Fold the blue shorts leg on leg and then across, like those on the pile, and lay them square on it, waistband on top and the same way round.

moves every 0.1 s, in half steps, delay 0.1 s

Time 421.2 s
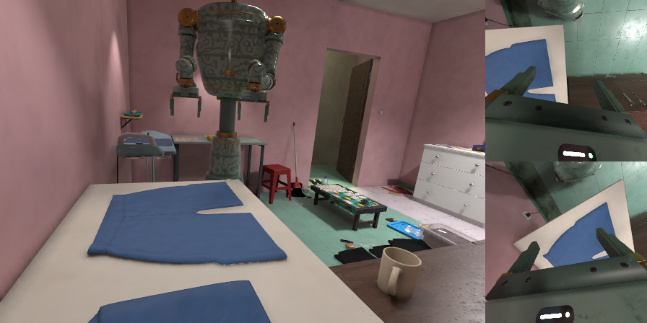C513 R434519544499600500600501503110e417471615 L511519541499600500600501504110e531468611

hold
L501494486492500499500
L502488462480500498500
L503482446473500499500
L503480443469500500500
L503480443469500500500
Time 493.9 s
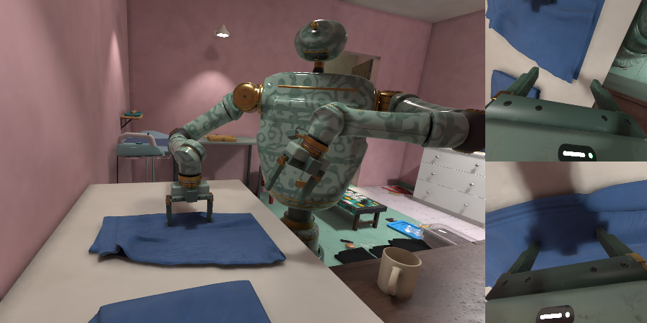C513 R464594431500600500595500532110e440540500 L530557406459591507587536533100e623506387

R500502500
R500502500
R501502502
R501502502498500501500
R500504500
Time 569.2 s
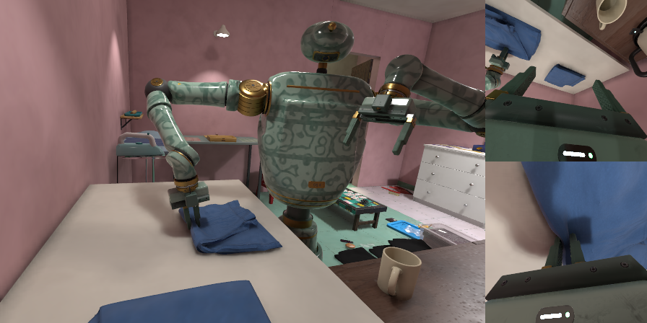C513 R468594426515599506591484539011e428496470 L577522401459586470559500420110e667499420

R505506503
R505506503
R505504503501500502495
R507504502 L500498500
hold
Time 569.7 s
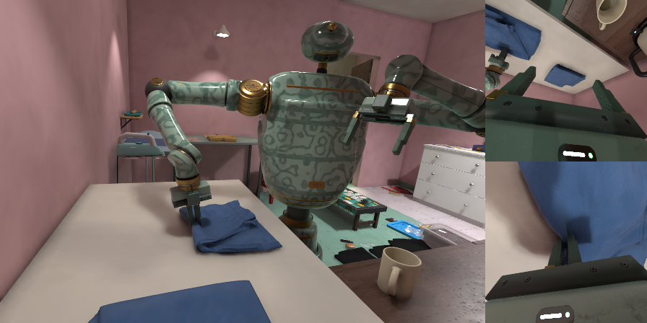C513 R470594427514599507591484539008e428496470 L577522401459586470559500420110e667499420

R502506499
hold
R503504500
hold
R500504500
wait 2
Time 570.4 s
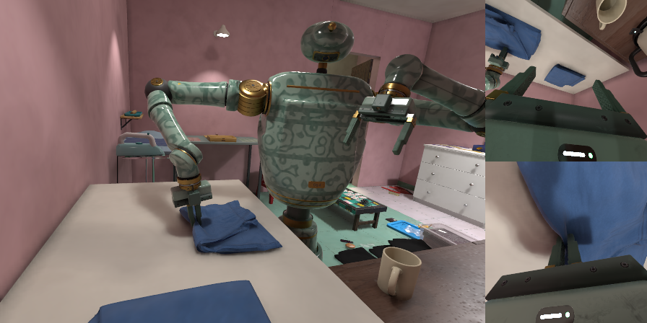C513 R470593427514599507591484539008e428496470 L577522401459586470559500420110e667499420

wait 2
R502494499
R503488500
R503484500
R503480500
R504478499499500498500
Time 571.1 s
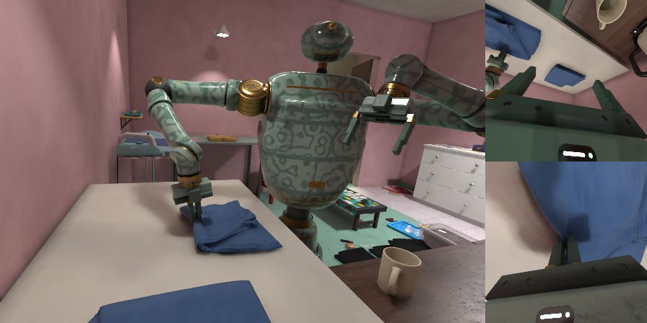C513 R470590427514599507591484539007e428494472 L577522401459586470559500420110e667499420

R503478497
R502472496
R503464495
R505460493
R504460492
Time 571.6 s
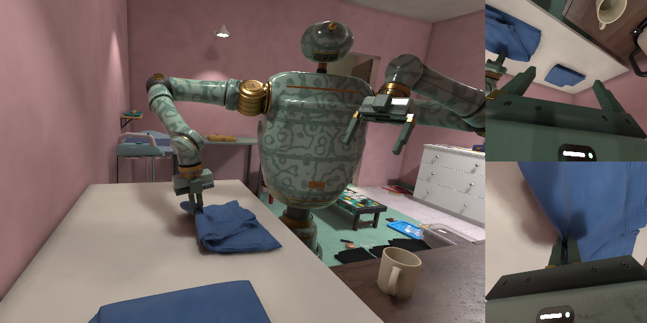C513 R471582426515599506591484539007e428492474 L577522401459586470559500420110e667499420

R505462491
R505462491
R504462492
R504460492
R504460492
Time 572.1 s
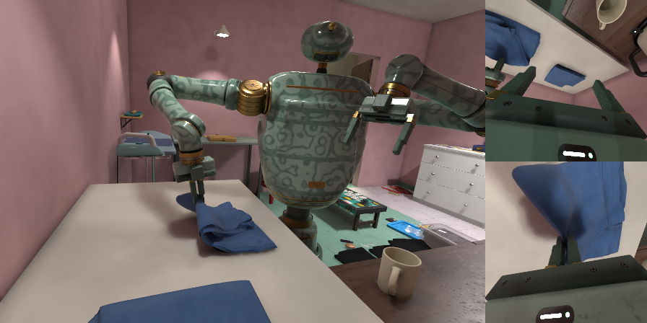C513 R472572424515599506591484539007e428489476 L577522401459586470559500420110e667499420

R504460492
R504462492
R505462491
R503460485500504500500
R501460476500506500500
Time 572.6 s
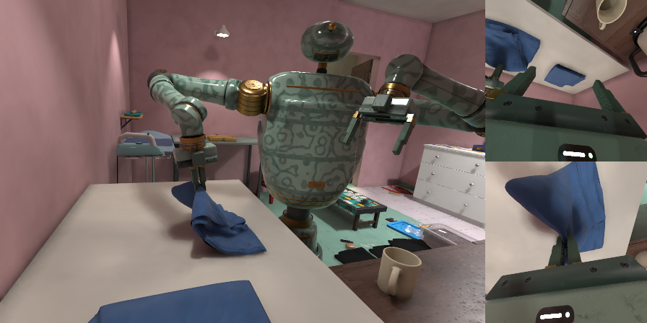C513 R473561421515599506591484538007e428488477 L577522401459586470559500420110e667499420

R500460472500506500500
R500460472500508497500
R500460472500508497500
R500462472500508500500
R500462472500508500500
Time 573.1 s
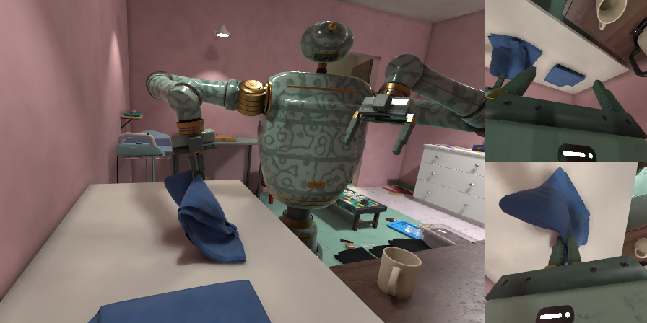C513 R473551413516599505593483532007e428490472 L577522401459586470559500420110e667499420

R500460472500506500500
R500460472500506500500
R500460472502508499500
R498460473502508499500
R500462472499508498500
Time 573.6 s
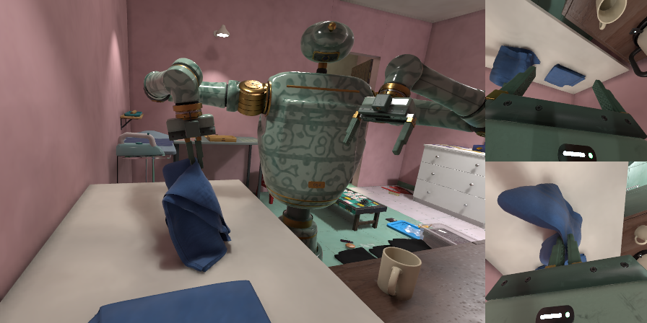C513 R473540405517598505595482525007e429493466 L577522401459586470559500420110e667499420

R500466472499512498500
R499470470500518497500
R499472470502520496500
R499472470501520494500
R499472470501520494500
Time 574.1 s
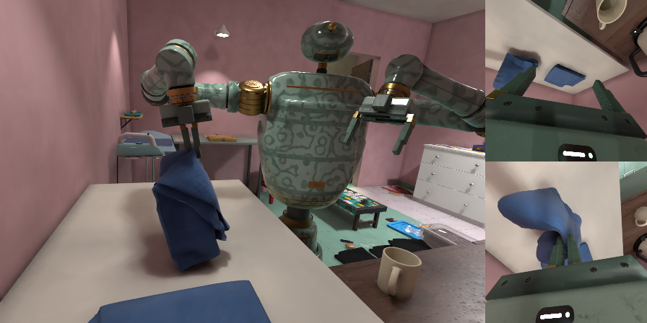C513 R472532397521598502597479510007e430496459 L577522401459586470559500420110e667499420

R499472470499520496500
R499472470500520497500
R500474472500518497500
R500484482500512497500
hold
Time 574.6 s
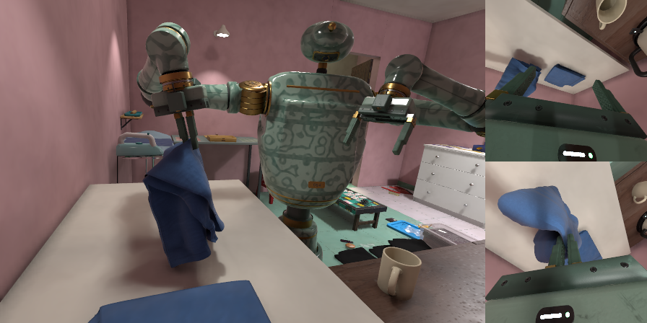C513 R472526389524597499597476495007e432497453 L577522401459586470559500420110e667499420

hold
hold
hold
hold
hold
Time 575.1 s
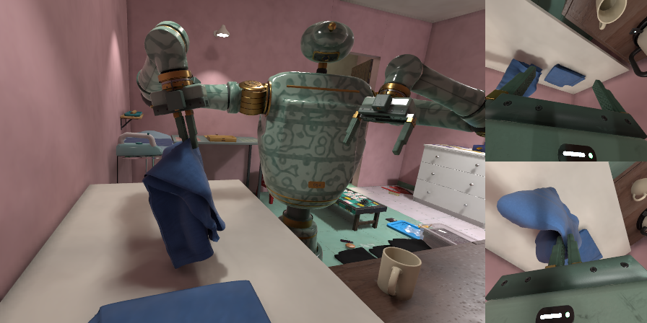C513 R472526390524597499597476495007e432497453 L577522401459586470559500420110e667499420

hold
hold
R500496500500502500500
R501492486500510497500
R504488473499518496500e504496486
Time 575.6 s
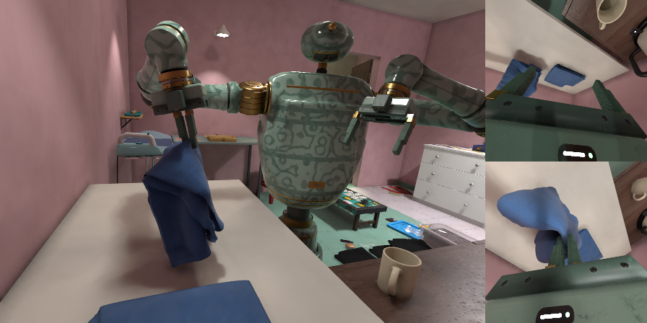C513 R472526388525597498596475492007e432497452 L577522401459586470559500420110e667499420

R503486466498522494500
R505484465498522494500
R505486465498522494500
R503486466498522494500
R503486466498522494500
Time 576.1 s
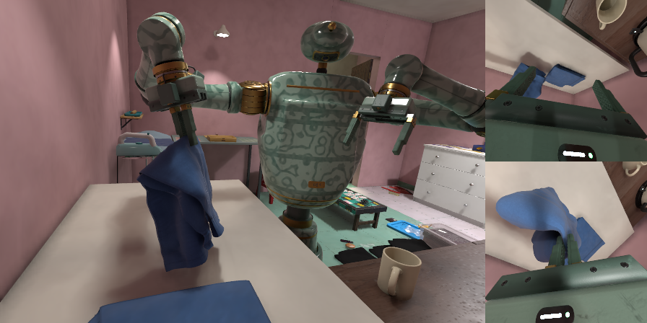C513 R473523379529595491591469473007e434497447 L577522401459586470559500420110e667499420

R505484468496522495500
R505484465496522495500
R505486465498522494500
R505486465498522494500
R503486466498524494500
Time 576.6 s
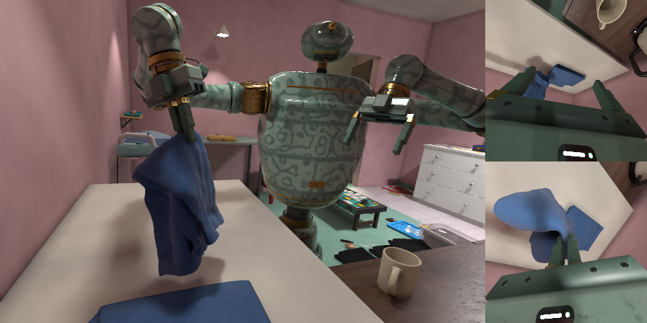C513 R474519369532593483582464456007e437497441 L577522401460586470559500420110e667499420

R505490465496522495500
R508494462495518497500
R510496461495516497500
R508496462496518495500
R508496462495518494500
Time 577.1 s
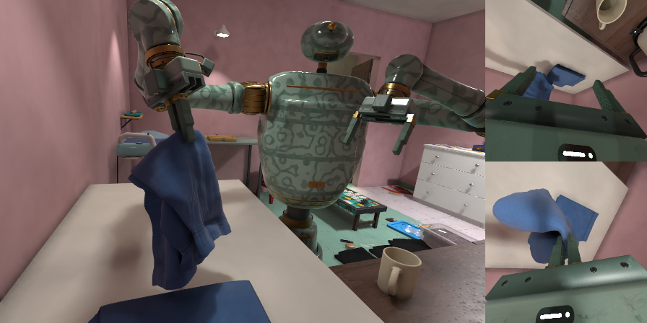C513 R476518359532591475572460444007e440498436 L577522401460586470559500420110e667499420

R508496462493518495500
R507496461495518497500
R507496461495518497500
R508496462495518497500
R508494462495518497500
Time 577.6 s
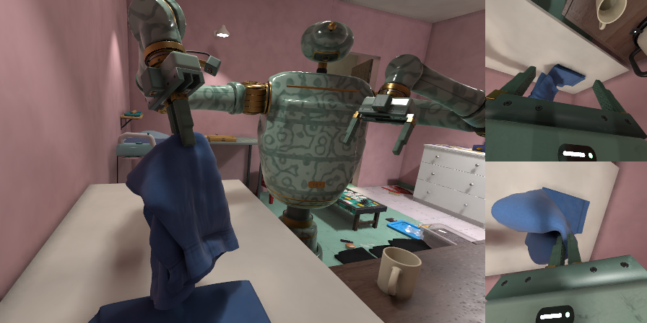C513 R478518348530589466560454434007e444499430 L577522401460586470559500420110e667499420

R507494461495518497500
R507496461495518497500
R508496462495518497500
R508496462493518495500
R508496462493518495500
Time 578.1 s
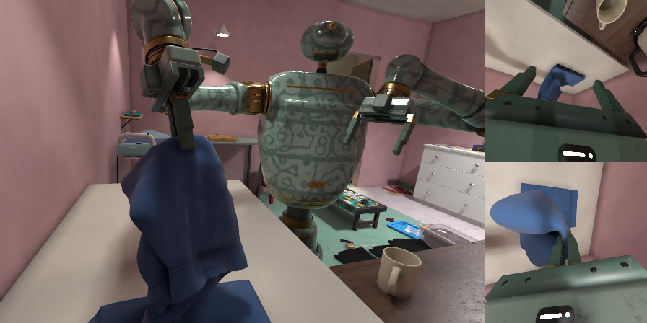C513 R480517337527586457547449428007e449499424 L577522401460586470559500420110e667499420

R508496462495516497500
R509496464496512498500
R509498467496508498500
R510498468495506497500
R510498468493506498500
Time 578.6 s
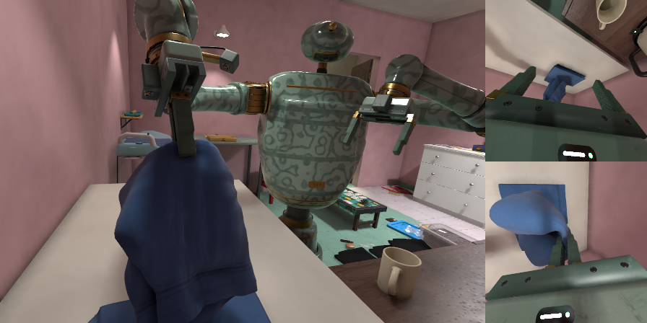C513 R483517327525584452538446425007e455500419 L577522401460586470559500420110e667499420

R512498467494506499500
R512498467496506498500
R512498467496506498500
R510498468494506499500
R510496468494506499500
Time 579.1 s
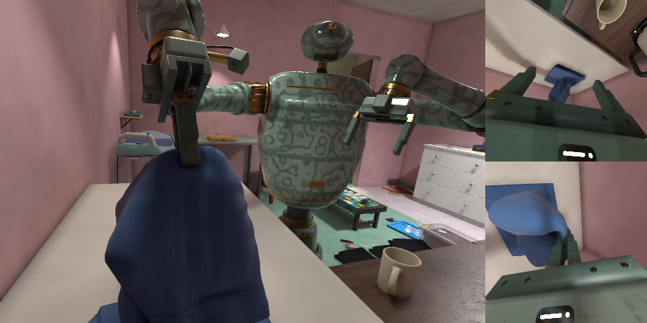C513 R486518318523582448534443425007e462499413 L577522401460586470559500420110e667499420

R510496468495506497500
R512498467495506497500
R512498467494506499500
R510498468494506499500
R510498468496506498500
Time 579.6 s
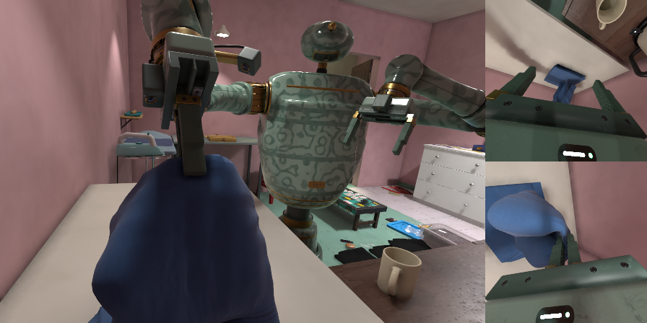C513 R488518309522580444529439426007e470497408 L577522401460586470559500420110e667499420

R509498467496506498500
R512498467493504498500
R510496468493506498500
R509496470496506498500
R506496482
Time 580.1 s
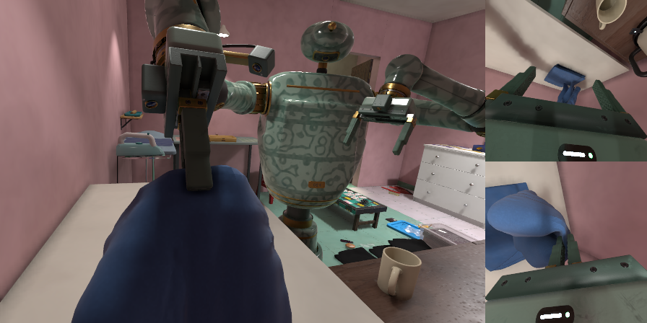C513 R491519299521577440525436427007e482493403 L577522401460587470559500420110e667499420

R503496495497502500500
hold
hold
hold
hold
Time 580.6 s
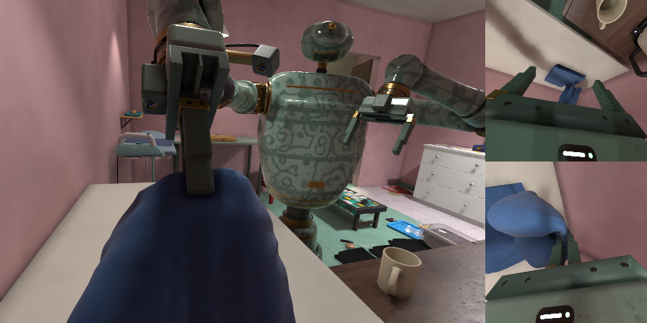C513 R491519299520577439524436427007e483492403 L577522401459586470559500420110e667499420

hold
hold
hold
hold
hold
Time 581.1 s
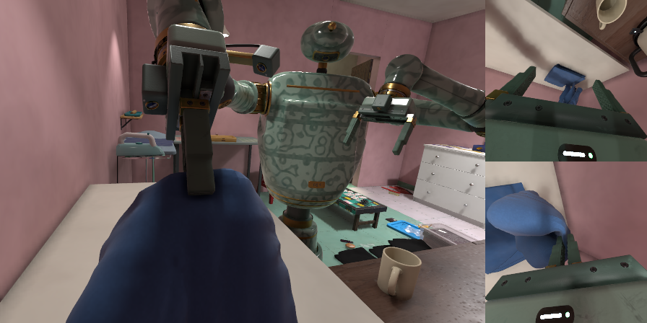C513 R492519299520577439524436427007e483493403 L577522401459586470559500420110e667499420

hold
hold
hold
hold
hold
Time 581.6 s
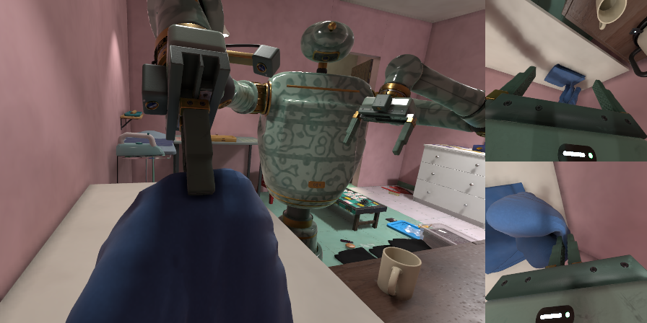C513 R491519299520577439524436427007e483493403 L577522401459586470559500420110e667499420

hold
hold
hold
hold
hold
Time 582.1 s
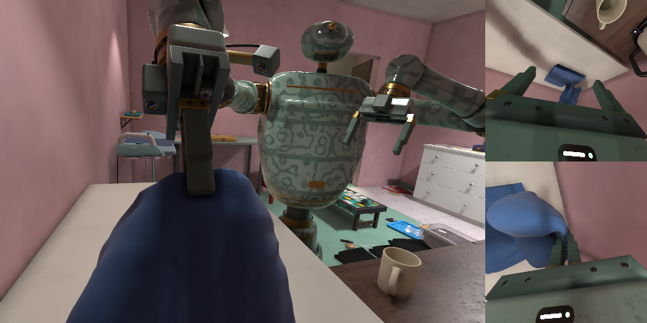C513 R491519299520577439524436427007e483493403 L577522401459586470559500420110e667499420

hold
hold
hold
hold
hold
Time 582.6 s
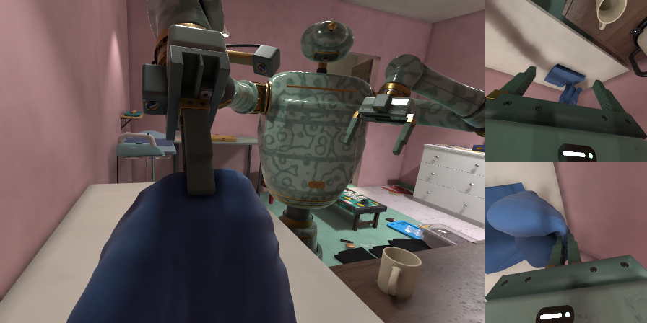C513 R492519299520577439524436427007e483493403 L577522401459586470559500420110e667499420

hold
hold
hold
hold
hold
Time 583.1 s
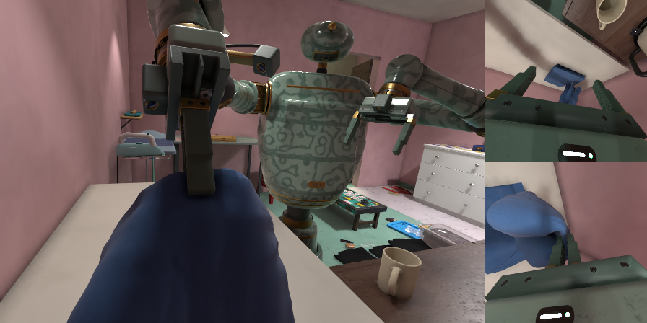C513 R492519299520577439524436427007e483493403 L577522401459586470559500420110e667499420

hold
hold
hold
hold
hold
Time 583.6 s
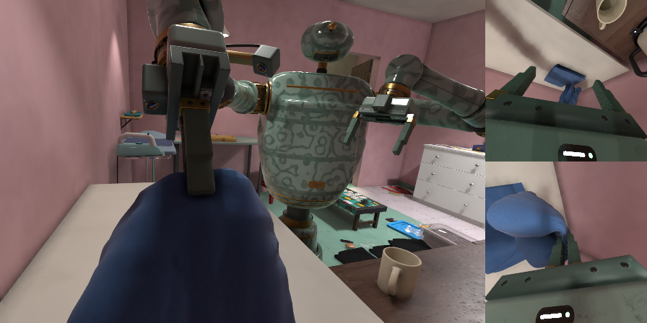C513 R492519299520577439524436427007e483493403 L577522401459586470559500420110e667499420

R495494519505496503500
R489492537512490506500
R485492545516488507500
R487492547518488506500
R490492547516488507500
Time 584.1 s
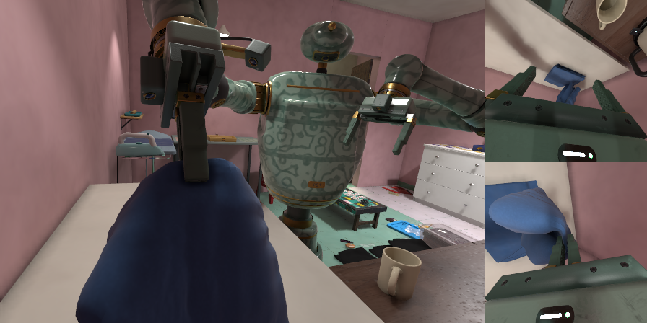C513 R489518307521584449533445423007e479492404 L577522401459586470559500420110e667499420

R487492547518490509500
R487492547519490508500
R487492547518488506500
R488492546516488507500
R490492544518488509500
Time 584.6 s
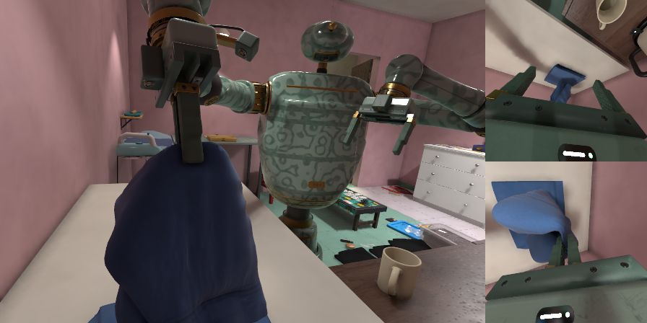C513 R485516319519592465545460420007e474491406 L577522401459586470559500420110e667499420

R491494536517490512500
R495496525514490514500
R498496520514490517500
R500496518514490517500
R498496517513490515500
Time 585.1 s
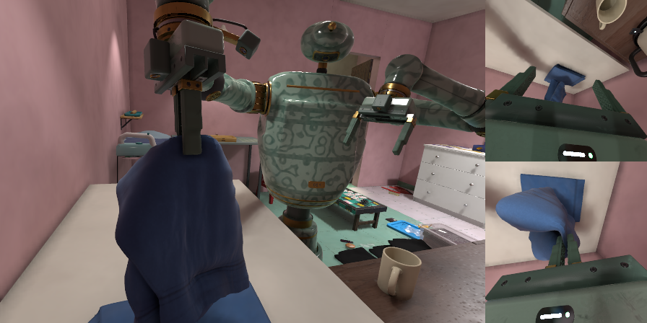C513 R484516326509597479556478420007e478488405 L577522401459586470559500420110e667499420

R497496518511490517500
R495496519512490518500
R498496520514490517500
R500496518513490515500
R497496518511492517500
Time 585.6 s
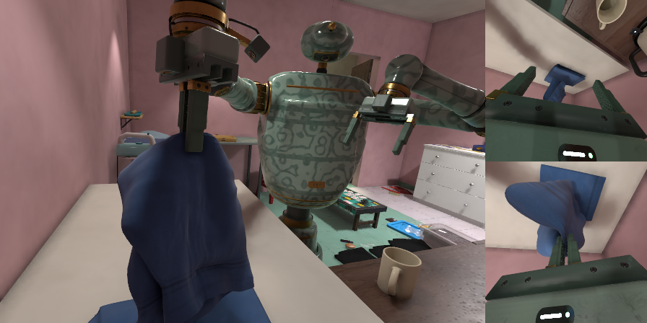C513 R483516330495599491566496425007e483485403 L577522401459586470559500420110e667499420

R497496518512490518500
R498496520514490517500
R498496520514490517500
R498496520512490518500
R497496518512490518500e509490498
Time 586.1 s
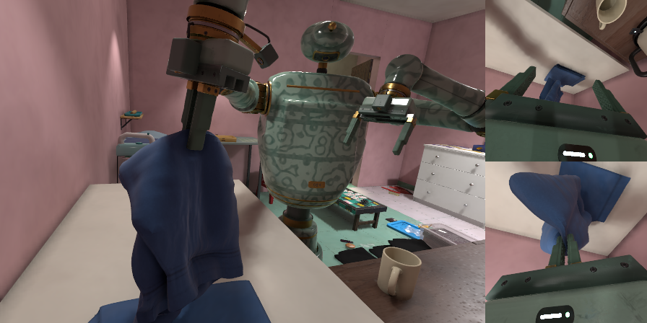C513 R482515335479598501571515432007e486485402 L577522401459586470559500420110e667499420

R497498518513490515500e506490501
R497496518513492515500e507490499
R497496518514492517500e508490501
R497496518514490517500e506488501
R497496518513490515500e501488504
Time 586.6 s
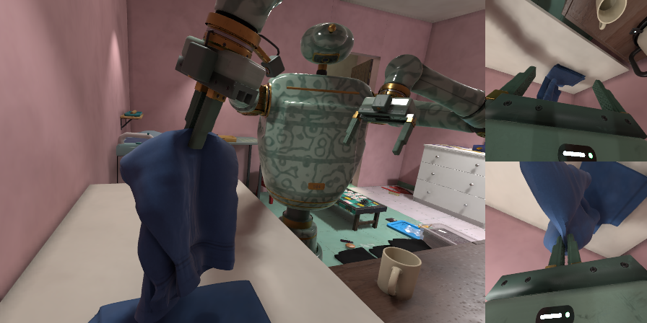C513 R482516339464593510573534441007e487482402 L577522401460587470559500420110e667500419

R498494520511490517500e498484504
R498496523511490517500e500486503
R495500519514492517500e506490501
R497496515514492517500e508480501
R498498517514490517500e504484502
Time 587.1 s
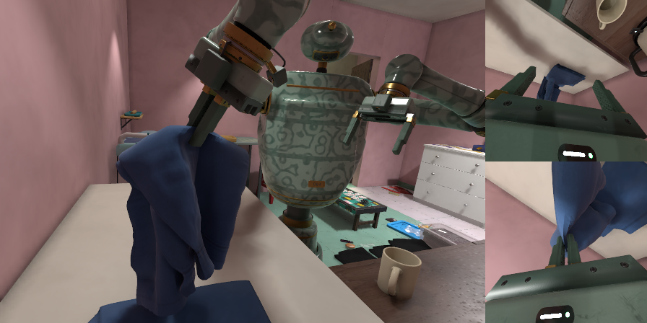C513 R481516344449585516571552452007e487478403 L577523401460587471559500420110e667500420

R497492518513490515500e504482505 Le500500500
R496496521513490515500e505482503
R497498518512490518500e507480505
R498496517512490518500e510480502
R498496517513492515500e509482505
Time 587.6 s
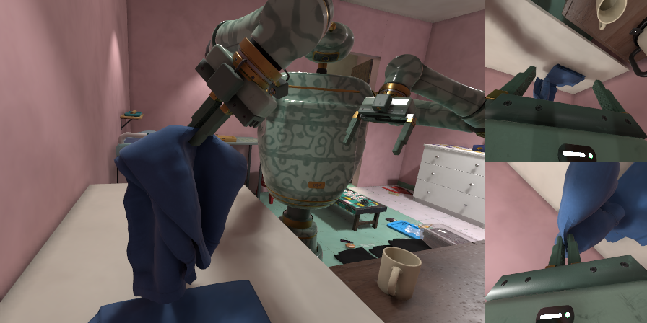C513 R480515348435573519566567466007e488473404 L577522401459586470559500420110e667500420

R497496518513492515500e511482504
R497496518514490517500e511484504
R500496518514490517500e510488502
R498496517512490518500e508488504
R497496518511492517500e511484504
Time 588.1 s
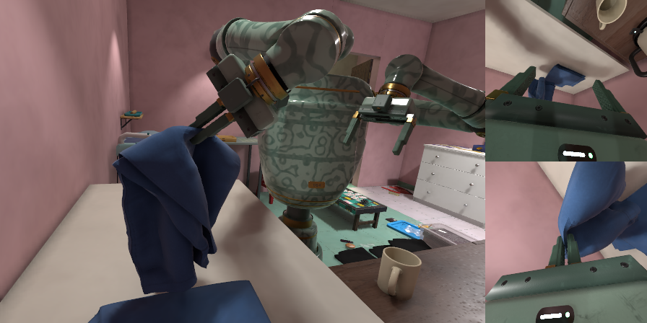C513 R479515352423560521557580480007e490469405 L577522401459586470559500420110e667500420

R497496518513492515500e513486503
R499496511508494509500e510488502
hold
hold
R500498503501500502500
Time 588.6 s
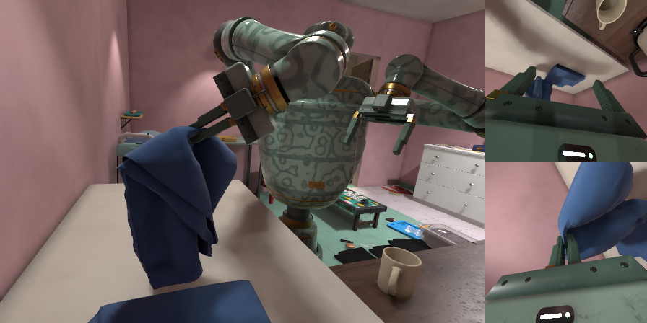C513 R479515355418554520552584487007e492467406 L577522401459586470559500420110e667500420

hold
hold
hold
R500498500
hold
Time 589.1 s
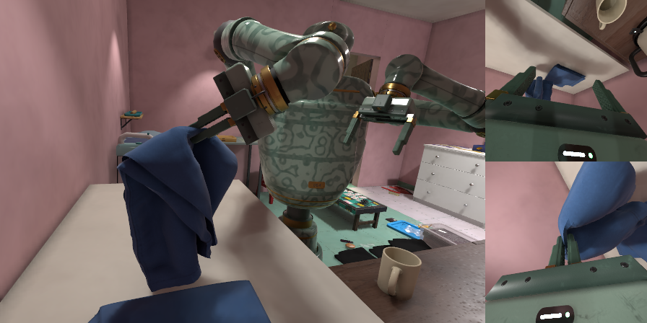C513 R479515355418553521552585487007e492467406 L577522401459586470559500420110e667500420

hold
R502496499496506495500
R501496494492510491500
R499498493490512488500
R501500494490512488500
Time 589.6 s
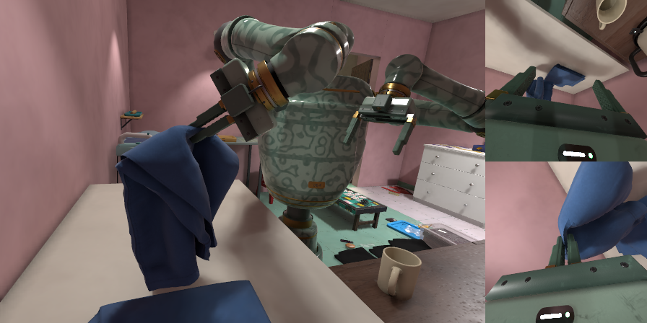C513 R479515353423559523556580480007e492467406 L577522401459586470559500420110e667500420

R501498494490512488500
R501496494490512488500
R501498494491512486500
R502498493491512486500
R502498493490510488500
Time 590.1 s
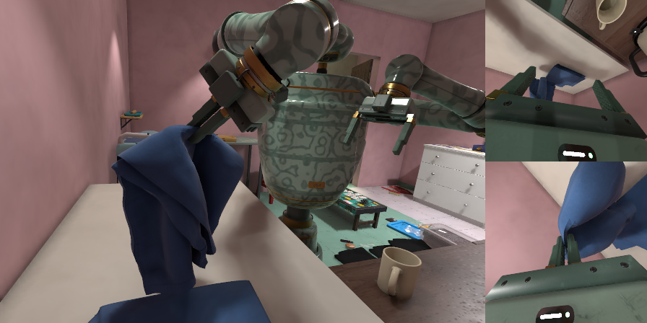C513 R479515351434571526562570466007e491468405 L577522401459586470559500420110e667500420

R502496493489510486500
R501496494489512486500
R499496493490512488500
R499498493490512488500
R501498494490512488500
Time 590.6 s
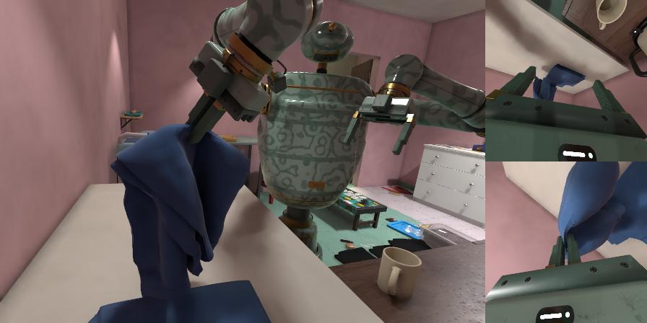C513 R479515349446581525566558453007e490469406 L577522401459586470559500420110e667500420

R501498494489512486500e484508500
R501498494490512485500
R501498494491512486500
R502498493490512488500
R502496493490512488500
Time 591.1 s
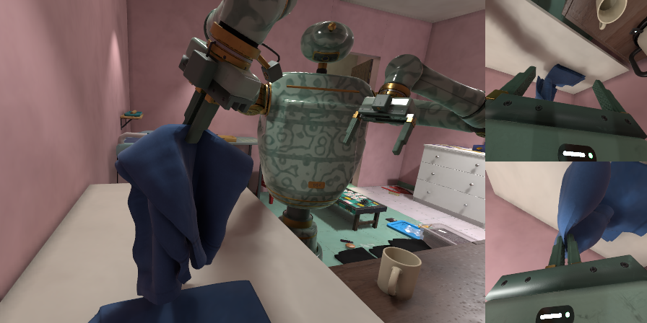C513 R479515347460589522567545441007e487470406 L577522401459586470559500420110e667500420

R501496494490512488500
R501498494489512486500
R499498493490512485500
R499496493491512486500e487510503
R502498493490512488500
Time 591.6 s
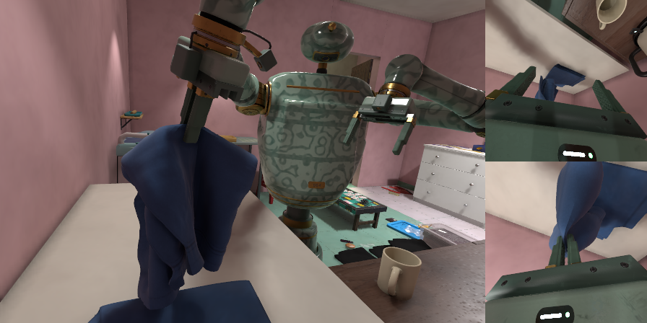C513 R479514345474595518564531430007e484471406 L577522401459586470559500420110e667499420

R501498494490512488500
R501498494490512485500
R502496493489512486500
R502496493489512486500
R501496494491512486500
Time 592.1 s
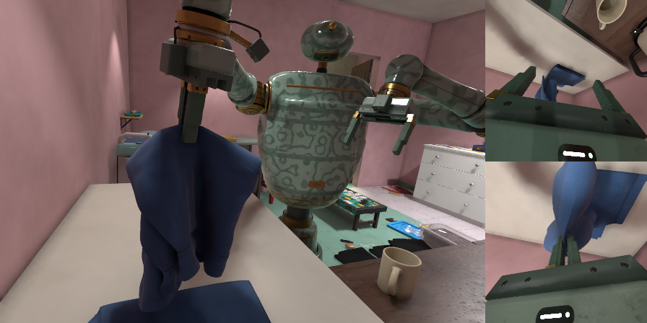C513 R479514343488599511559516421007e479471408 L577522401459586470559500420110e667499420

R501498494491512486500
R500498497494508492500
R500496500
hold
hold
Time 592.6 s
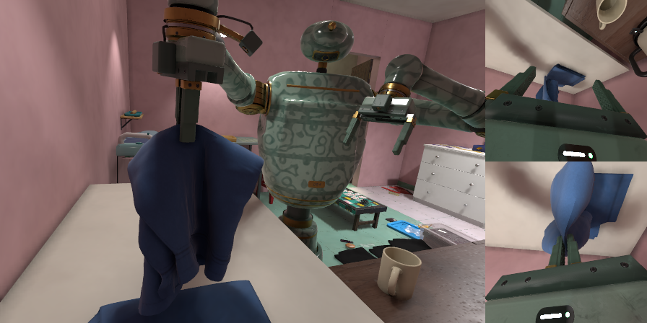C513 R479514342495600507555509417007e476471409 L577522401459586470559500420110e667499420

hold
hold
hold
hold
hold
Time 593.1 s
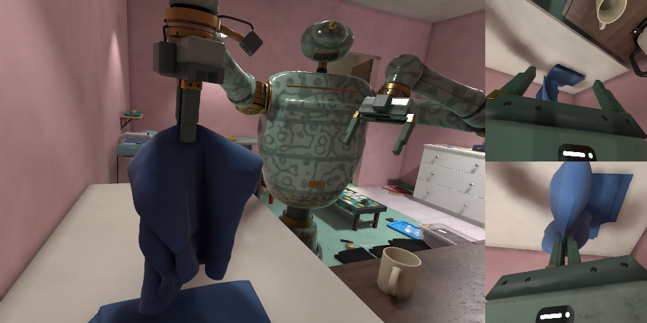C513 R479514342495600507555509417007e477471409 L577522401459586470559500420110e667499420

hold
hold
hold
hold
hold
